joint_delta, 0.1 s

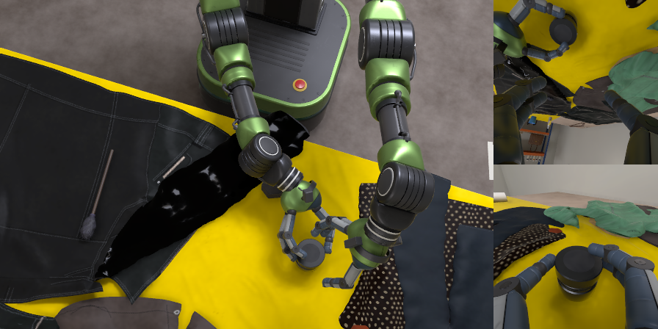R joints -32 60 41 57 -48 33, 819 310 57, 84 49 -23, 53 -84 15, 50, tips 0 -35 145, 12 25 145, -12 41 147. L joints 16 95 17 20 -69 -159, 864 332 210, 17 -50 -85, 91 41 -5, 78, tips 0 48 146, 12 -47 147, -12 -47 147. Torso joints 226. Camera 1182 262 1398, -35 -10 -93, -31 95 1

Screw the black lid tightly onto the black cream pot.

R500496499504503494485t500511498i500500500m500485498 L500501499500500500501t500500500i500500500m500500500
